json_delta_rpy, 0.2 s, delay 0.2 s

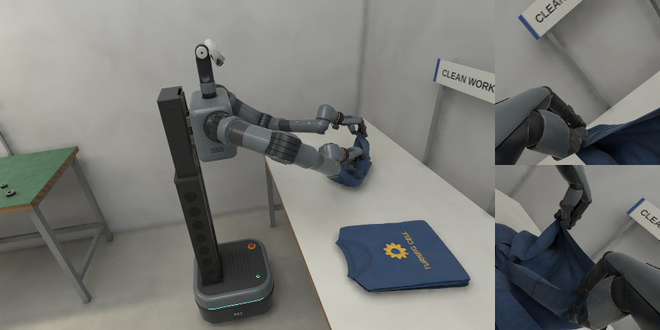R 645 -180 933, 43 9 -90, 79 44 42, 0, tips 16 35 124, 24 49 124, 6 48 125, -13 51 122. L 740 -8 985, 41 -2 -91, -91 3 -41, 0, tips 25 -52 119, 25 -70 129, 6 -53 126, -13 -47 121. Base. Camera 78 -1249 1655, 7 86 -51, 98 -14 -11

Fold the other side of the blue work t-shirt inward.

{"right": {"position": {"x": 1.6, "y": -9.9, "z": 1.2}, "rotation": {"roll": 1.2, "pitch": 2.2, "yaw": -2.7}}, "left": {"position": {"x": 2.0, "y": -5.7, "z": -13.9}, "rotation": {"roll": 0.2, "pitch": 0.0, "yaw": -0.6}}}
